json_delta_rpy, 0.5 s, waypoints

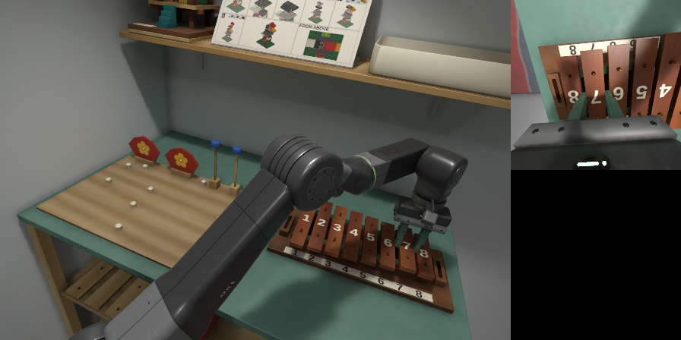R 612 -423 83, -1 0 -100, -5 100 0, 33. Base. Camera -81 -255 606, 80 30 -51, 40 -91 9

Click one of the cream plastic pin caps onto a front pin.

{"arm": {"position": {"x": 0.0, "y": 0.0, "z": 8.0}, "rotation": {"roll": 0.2, "pitch": -0.4, "yaw": 0.7}, "grip": 0.44}, "base": {"forward": -0.1, "left": -0.1, "turn_left": 0.0}}
